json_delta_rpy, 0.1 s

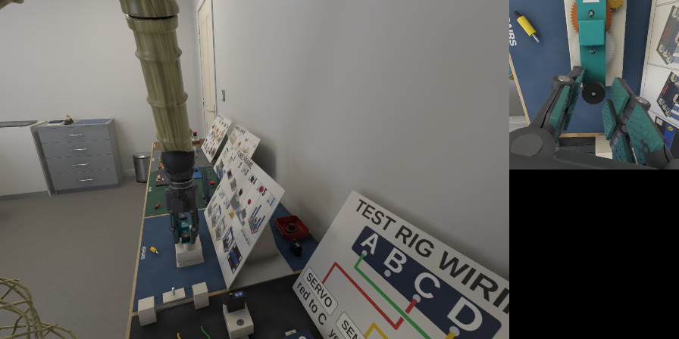R 585 -234 95, -1 0 -100, 80 -61 0, 34. Camera 356 -850 520, 58 74 -34, 79 -61 1

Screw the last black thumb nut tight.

{"arm": {"position": {"x": 0.6, "y": 0.5, "z": 0.8}, "rotation": {"roll": 0.1, "pitch": 0.0, "yaw": 11.6}}}
